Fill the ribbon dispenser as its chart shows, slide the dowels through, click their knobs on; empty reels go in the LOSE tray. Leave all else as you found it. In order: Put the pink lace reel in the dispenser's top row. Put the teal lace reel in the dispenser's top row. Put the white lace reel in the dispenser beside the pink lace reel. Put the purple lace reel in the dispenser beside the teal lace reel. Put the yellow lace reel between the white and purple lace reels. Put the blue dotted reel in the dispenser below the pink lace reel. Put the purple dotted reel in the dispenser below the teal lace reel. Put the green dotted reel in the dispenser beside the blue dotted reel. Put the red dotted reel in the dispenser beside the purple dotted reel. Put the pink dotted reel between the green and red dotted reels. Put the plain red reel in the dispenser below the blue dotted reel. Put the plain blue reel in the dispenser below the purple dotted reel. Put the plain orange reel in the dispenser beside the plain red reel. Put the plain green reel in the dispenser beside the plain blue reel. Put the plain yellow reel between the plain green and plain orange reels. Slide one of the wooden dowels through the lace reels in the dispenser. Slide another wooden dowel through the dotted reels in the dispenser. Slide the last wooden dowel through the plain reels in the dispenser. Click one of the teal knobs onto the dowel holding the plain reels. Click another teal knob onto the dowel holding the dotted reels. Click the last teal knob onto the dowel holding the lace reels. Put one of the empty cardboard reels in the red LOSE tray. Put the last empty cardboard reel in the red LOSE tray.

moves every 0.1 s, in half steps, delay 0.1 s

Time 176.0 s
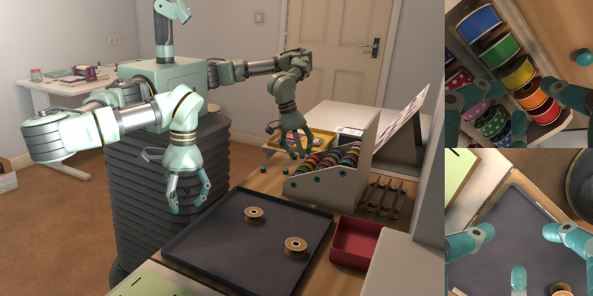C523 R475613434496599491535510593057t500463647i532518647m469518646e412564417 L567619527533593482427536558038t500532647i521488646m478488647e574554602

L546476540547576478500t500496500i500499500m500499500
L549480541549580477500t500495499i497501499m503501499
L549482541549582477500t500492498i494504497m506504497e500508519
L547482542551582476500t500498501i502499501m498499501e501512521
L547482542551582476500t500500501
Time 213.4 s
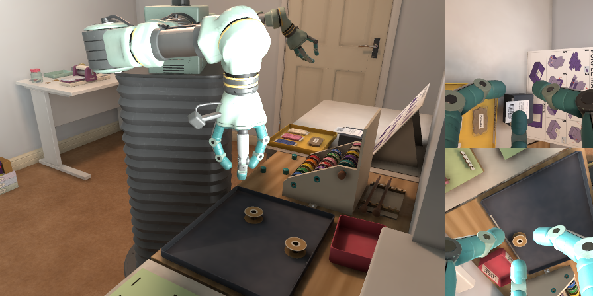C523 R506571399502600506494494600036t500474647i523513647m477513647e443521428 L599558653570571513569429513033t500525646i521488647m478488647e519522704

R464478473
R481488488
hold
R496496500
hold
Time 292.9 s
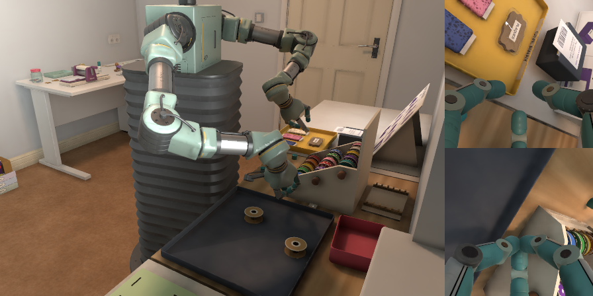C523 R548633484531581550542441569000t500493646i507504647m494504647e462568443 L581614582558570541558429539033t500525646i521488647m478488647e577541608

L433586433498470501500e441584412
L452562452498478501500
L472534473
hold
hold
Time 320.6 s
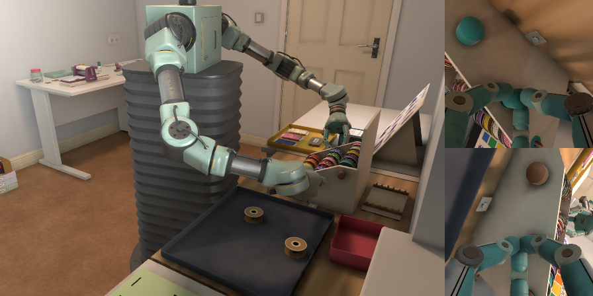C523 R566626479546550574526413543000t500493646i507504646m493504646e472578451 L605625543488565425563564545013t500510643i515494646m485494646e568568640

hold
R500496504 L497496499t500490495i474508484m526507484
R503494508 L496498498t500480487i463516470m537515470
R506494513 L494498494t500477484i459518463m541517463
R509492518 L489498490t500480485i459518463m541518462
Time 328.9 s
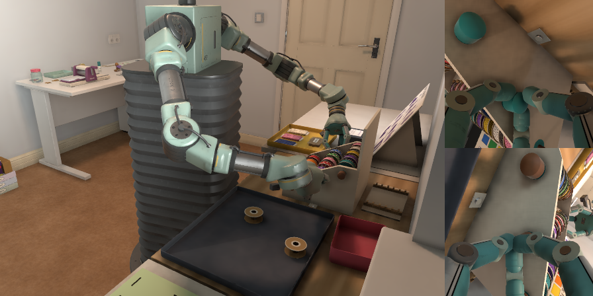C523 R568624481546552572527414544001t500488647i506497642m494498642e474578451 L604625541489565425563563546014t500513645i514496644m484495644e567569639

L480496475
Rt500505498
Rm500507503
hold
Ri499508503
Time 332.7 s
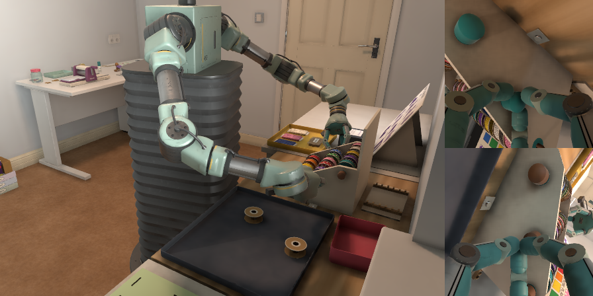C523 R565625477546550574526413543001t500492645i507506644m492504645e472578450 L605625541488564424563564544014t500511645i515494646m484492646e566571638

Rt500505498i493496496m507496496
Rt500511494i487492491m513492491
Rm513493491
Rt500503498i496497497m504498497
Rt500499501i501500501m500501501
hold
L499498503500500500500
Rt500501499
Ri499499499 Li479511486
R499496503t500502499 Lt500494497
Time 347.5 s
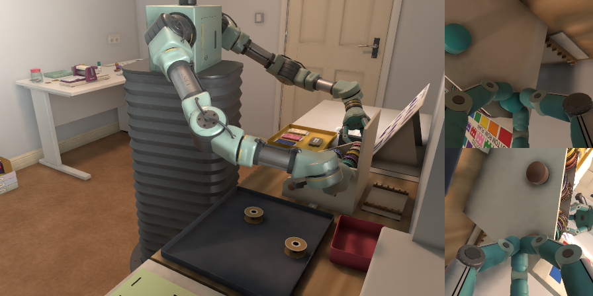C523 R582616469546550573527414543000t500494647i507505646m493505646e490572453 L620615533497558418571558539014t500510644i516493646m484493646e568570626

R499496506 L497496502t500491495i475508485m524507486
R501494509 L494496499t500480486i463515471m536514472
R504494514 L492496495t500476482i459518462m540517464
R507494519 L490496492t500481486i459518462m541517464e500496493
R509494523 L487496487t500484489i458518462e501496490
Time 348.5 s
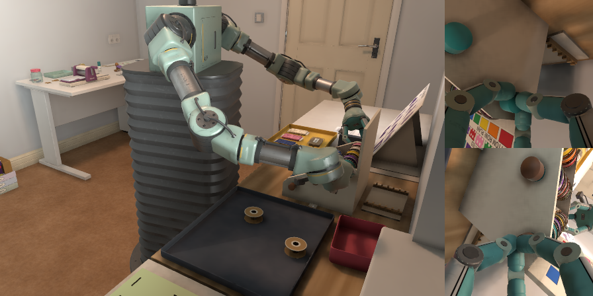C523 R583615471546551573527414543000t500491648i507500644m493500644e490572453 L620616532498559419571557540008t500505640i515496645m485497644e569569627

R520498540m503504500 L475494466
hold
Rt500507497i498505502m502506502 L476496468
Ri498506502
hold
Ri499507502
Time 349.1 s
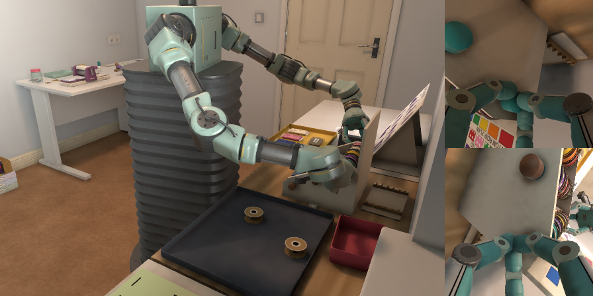C523 R584615472546552572528415544001t500489649i506497642m494497642e491572453 L620616532499559419571557541009t500506640i515498644m485500644e569569627

Rm501507502
R514498534 L477496470t500482489i465513473m534511474
R511498529 L479494473t500486492i470510479m530509480
R505498520t500507496 L483496480t500489495i473508483m526507484
R499498510i499507502 L487496487t500491496i476507486m524506486
R492498498t500506497i499507502 L491496494t500492497i477506487m523505488
R485498488 L496496500t500493497i479505488m521504489
R484498482 L499496506t500493498i479505489
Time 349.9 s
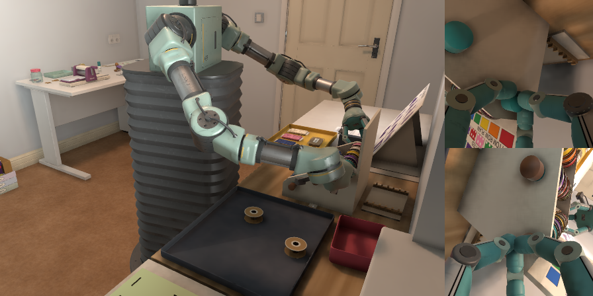C523 R583615471546551573527414543000t500489648i506499642m494499642e491572453 L620615532498559419571558540010t500507641i516498645m484499644e569569627

R482498478 L502496511t500495498i480505489m520504489
R484498482 L502496511
R488498488 Lt500497499i480507489
Lm519506489
Rt500504498
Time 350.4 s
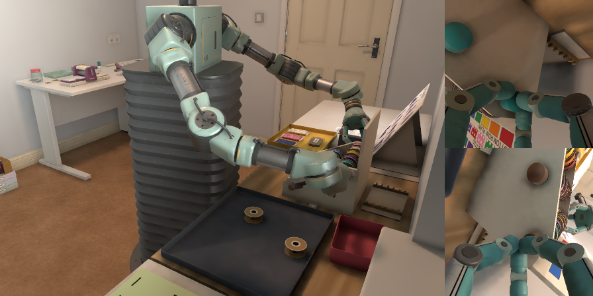C523 R580615467546550573527413543000t500492647i507504644m493504645e489572452 L620615532497558418572558539010t500506641i516496645m484497645e569569627

Ri498500499
hold
Rt500503499m502499499 Li481507489
Ri497500499 Lt500498499
Li484506491m515505492
R494494499t500496500i503503501m497503501 Lt500499499i494502497m506502497
R488490491498500501500t500481501i516510502m484510502 Lt500501500i501500500m499500500
R470490481492498503500t500470501i524515502m476514502 L500496507t500502500i502499500m499499500
R449494478484496508500t500475500i522513501m479512501e463478471 L500496507t500504501i502499500m498499500
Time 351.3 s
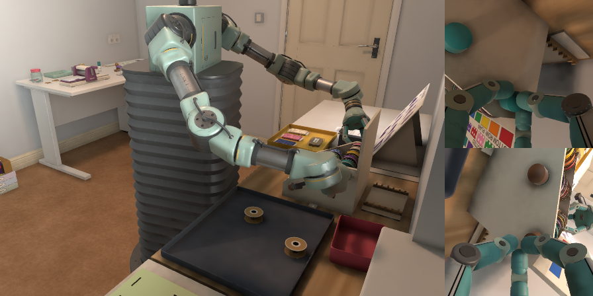C523 R580615467546550573527414543011t500487647i511508645m489507646e489572452 L620615533497558418571558539012t500506641i517495646m483496646e569569627

R417504483467492516500i513507500 L500490514t500505501i503498500m497498500
R390516493451488523500t500496499 L499482524t500511503i504495500m495494500
R368528507436484530500i502500500 L500468545t500512504m497494501
R353538518428482533500m499500500 L502456567t500511504i501496501m499495501
R348542524425480535500t500501500 L505444584i500497500m500497500
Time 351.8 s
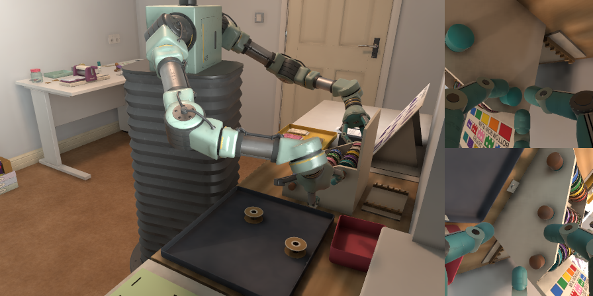C523 R564618463535571561533430563059t500462647i532520646m468519647e475565443 L621614536497558419572558539027t500517644i522491646m478491646e569568630

R344544526423478536500i500499500 L507440592t500504501i500498500m500498500
R350542524425480535500 L506446578
R361540522428482533500m501499500 L504460559
R388532517442486524500 L500474535
R420522512457488517500
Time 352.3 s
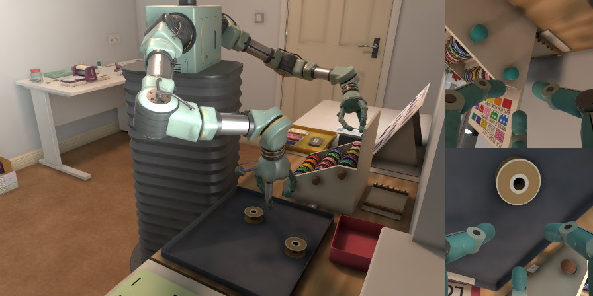C523 R533628466508598519533479592058t500463647i532519646m468519647e461557437 L622604551497558418572558539033t500525646i522488646m479488646e569564644

R452512506474494511500
hold
hold
hold
hold
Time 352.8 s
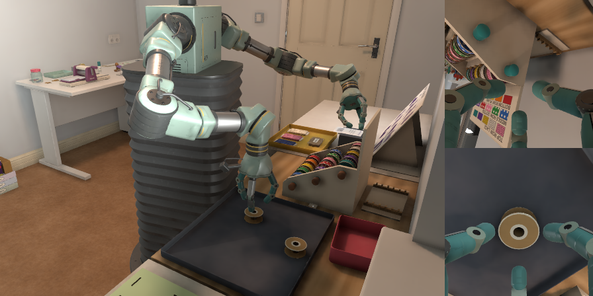C523 R522631467500600500529500596057t500463647i532519646m469518647e460557437 L622602553497558418571558539033t500525646i522488646m479488646e569564646

R499502503
R499510503
R497522502
R497534502
R497540502
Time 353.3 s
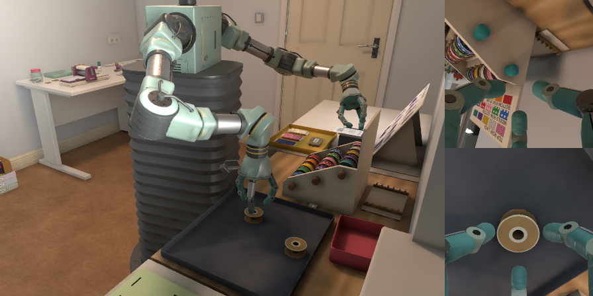C523 R522633467500600500529500596057t500463647i532519646m469518647e460558437 L622602553497558418572558539033t500525646i522488646m479488646e569564646

R499542503
R498534501
R498526501
hold
hold
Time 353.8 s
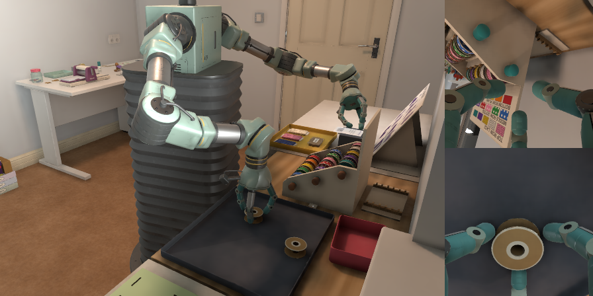C523 R522641467500600500529500596057t500463647i532519646m469518647e461562439 L622602553497558418571558539033t500525646i522488646m479488646e569564646

R498500501
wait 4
R498498501
hold
hold
Rt500509500i494496501m507496500
Rt500511500i490494501m509495500
Rt500503499i498499499m503498499
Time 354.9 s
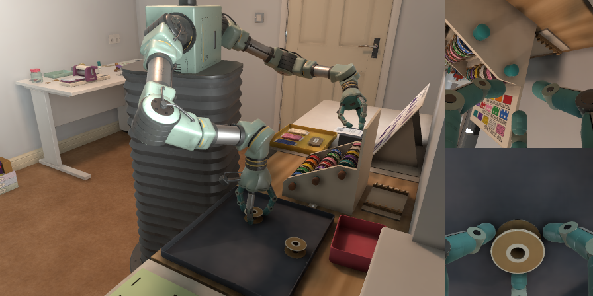C523 R522642467500600500529500596057t500464647i532519646m469518647e461562439 L622602553497558418571558539033t500525646i522488646m479488646e569564646

Rt500506498i493496497m508495497
Rt500502499i498498499m501499499
Rt500506499i493496499m505497499
Rt500507499i491495498m508496498
Rt500508497i489494496m510494496
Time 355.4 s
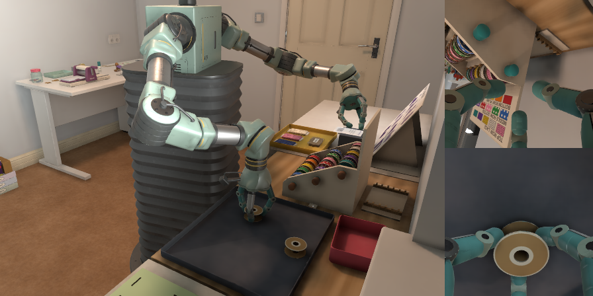C523 R522642467500600500529500596037t500474646i524514646m477513645e461562439 L622602553497558418571558539033t500525646i522488646m479488646e569564646

hold
Rm508496497
Rt500506498i492496498
Rm507497498
hold
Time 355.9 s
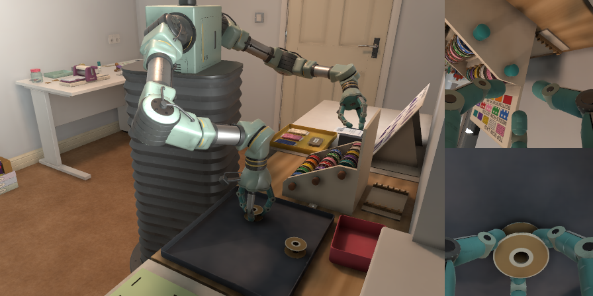C523 R522642467500600500529500596032t500476645i521512645m479511644e461562439 L622602553497558418571558539033t500525646i522488646m479488646e569564646

hold
R498492501
R498482501
R504466500
R512446497499502498500
R531438490497504495500
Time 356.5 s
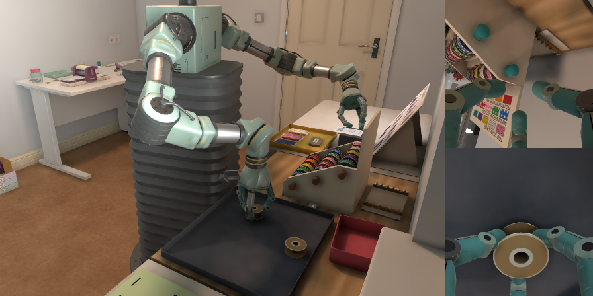C523 R522640467500600500529500596031t500476645i521512645m479511644e461561439 L622602553497558418571558539033t500525646i522488646m479488646e569564646

R557440481495504491500
R585452471493506488500
R612464461492508484500
R631474457490510480500
R644480451488512477500
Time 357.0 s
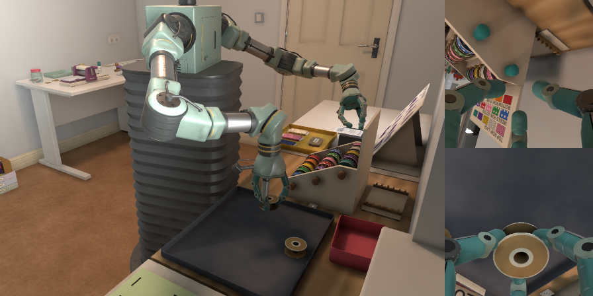C523 R535630462505600496533502595031t500476645i521512645m479511644e467559439 L622602553497558418571558539033t500525646i522488646m479488646e569564646

R652480449487512475500
R659480446487512475500
R660482443487512475500
R656488444488512477500
R639498447490510480500
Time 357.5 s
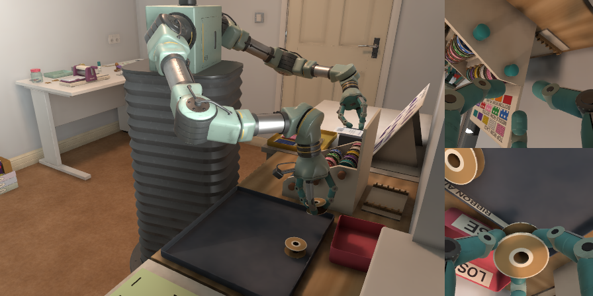C523 R566626452520597488541503591031t500476645i521512645m479511644e485563445 L622602553497558418572558539033t500525646i522488646m479488646e569564646

R614508453491508485500
R585516462
R555518471
R531512481
hold
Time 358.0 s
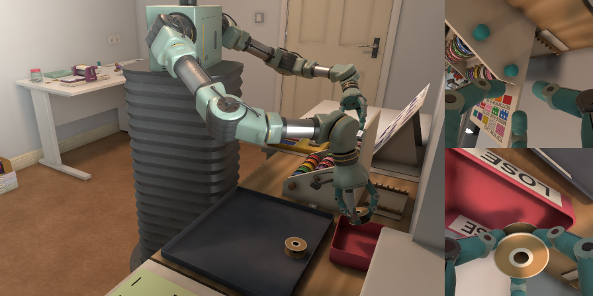C523 R589628442528594482545503589031t500476645i521512645m479511644e501565454 L622602553497558418571558539033t500525646i522488646m479488646e569564646

Ri492497497m506497499
R500498500
hold
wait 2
R500500500
R502506499
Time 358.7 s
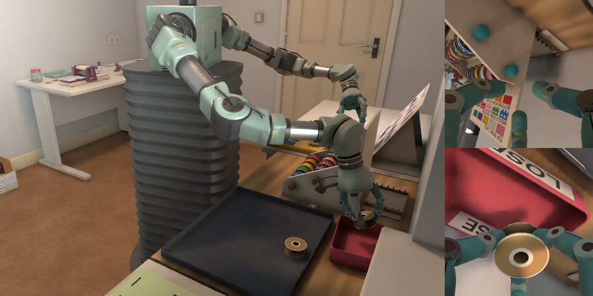C523 R591630441529594482545504589031t500476645i520512645m479511644e503565456 L622602553497558418571558539033t500525646i522488646m479488646e569564646

R505514497
R507524496
R509532495
R509538495
R507538496
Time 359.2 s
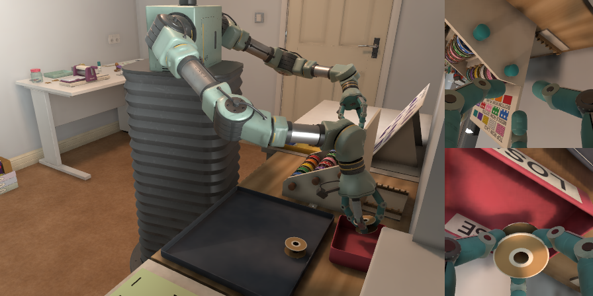C523 R592633440529594482546503589031t500476645i520512645m479511644e505566458 L622602553497558418571558539033t500525646i522488646m479488646e569564646

R505536497
R502526499
R500516500
R498508501
hold
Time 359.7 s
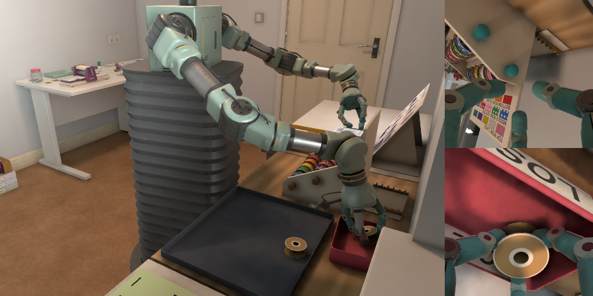C523 R594640439529594482545504589031t500476645i520512645m480511644e508568462 L622602553497558418571558539033t500525646i522488646m479488646e569564646

R497498502
hold
R497496502502500499500
hold
hold
Rt500505498i494498498m504497499
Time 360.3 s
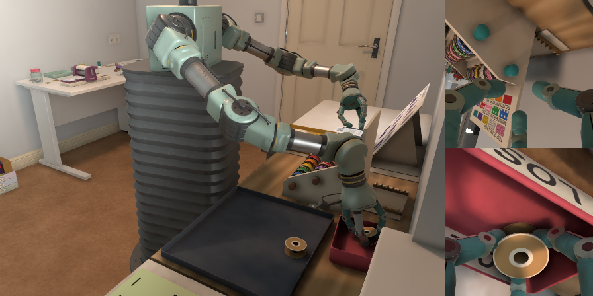C523 R594641439529594482545503589031t500476645i520512645m480511644e509568462 L622602553497558418571558539033t500525646i522488646m479488646e569564646

Rt500502500i498499500m502499500
Rt500499500i501500500m499500500
Rt500498500i502501500m498501500
Rt500497499i503502500m497502500
Rt500496500i504502501m496502501
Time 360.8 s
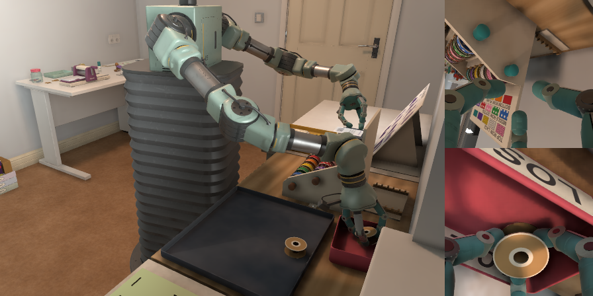C523 R594641439529594482545503589035t500474646i522512645m478512644e508568462 L622602553497558418571558539033t500525646i522488646m479488646e569564646

Rt500491500i508505501m491506501
Rt500492501i510506501m489507502
Ri507505501m489507502
Ri503502501
Ri503501501m494504501
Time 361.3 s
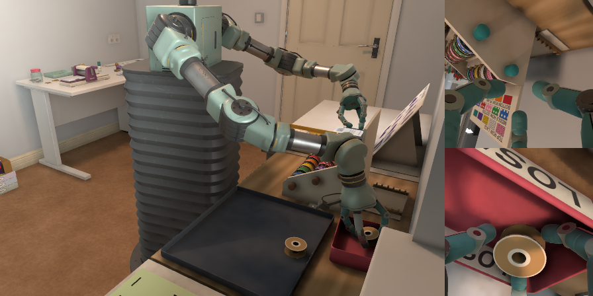C523 R594641439529594482545503589056t500464646i530518646m468519646e508568462 L622602553497558418571558539033t500525646i522488646m479488646e569564646

Ri503501501m495503501
hold
Ri504501501m496501501
hold
R497496502
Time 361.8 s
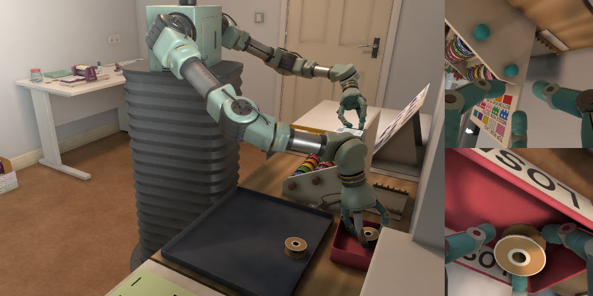C523 R594641439529594482546503589057t500464646i530518646m467520647e508568462 L622602553497558418571558539033t500525646i522488646m479488646e569564646

R497494502i505501501m497500501
R495482503
R491468505i504501501
R483448511m499499500
R472434515i498500500m503498499
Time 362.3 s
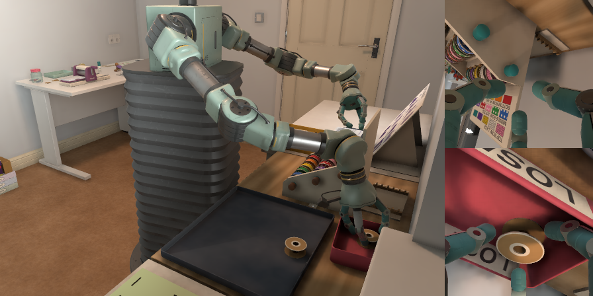C523 R593638440529594482545503589061t500464646i534519647m464520648e508568461 L622602553497558418571558539033t500525646i522488646m479488646e569564646

R452430521501498502500
R431436522500496504500i497499499m503499499
R408456510505490511500
R388476494509486518500
R371498470512480528500m501500500
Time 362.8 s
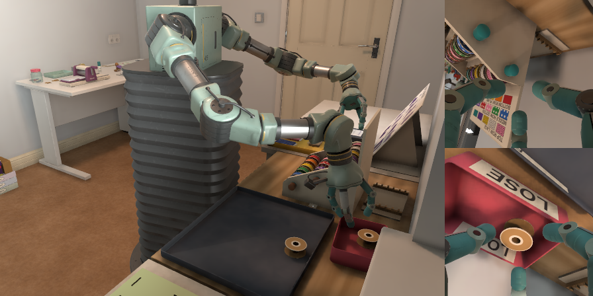C523 R582627443527595484543503590057t500464646i532518646m468518646e497565451 L622602553497558418571558539033t500525646i522488646m479488646e569564646

R359512455516474533500
R356518446517472534500
R361520447517472534500
R387516455512478528500
R416512467511484521500
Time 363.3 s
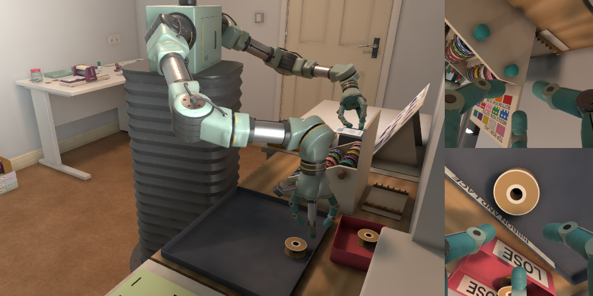C523 R554630434507600496526502596057t500464646i531518646m468518646e481561442 L622602553497558418571558539033t500525646i522488646m479488646e569564646

R451506481506490513500
hold
R490498499
hold
hold
hold
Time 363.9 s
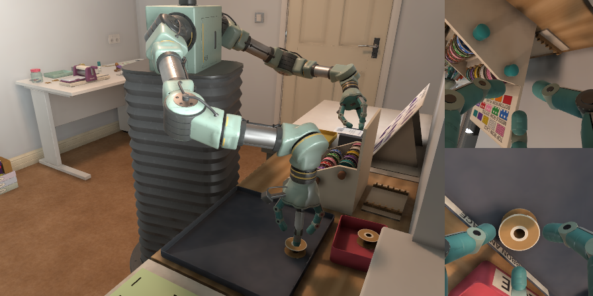C523 R546632430500600500520500598057t500464646i531518646m468518646e477559441 L622602553497558418571558539033t500525646i522488646m479488646e569564646

R499502503
R499508503
R499520503
R499532503
R499540503
R498542504
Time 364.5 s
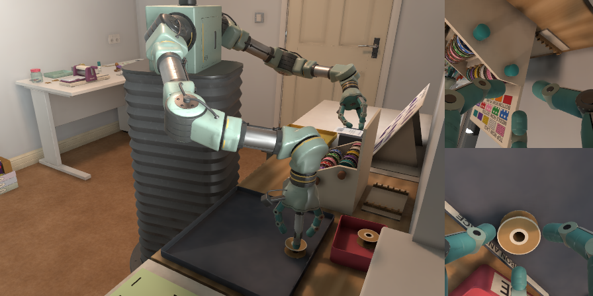C523 R546634430500600500520500598057t500464646i531518646m468518646e477561441 L622602553497558418571558539033t500525646i522488646m479488646e569564646

R499534503
R497524502
hold
hold
R499500503
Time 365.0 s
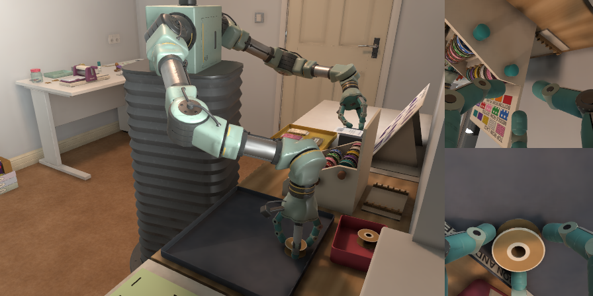C523 R546641431500600500520500598057t500464646i531518646m468518646e478564443 L622602553497558418571558539033t500525646i522488646m479488646e569564646

hold
hold
hold
Rt500503500i497498500m503498500
Rt500510500i491494500m510494500
Rt500503499i496498499m504498499
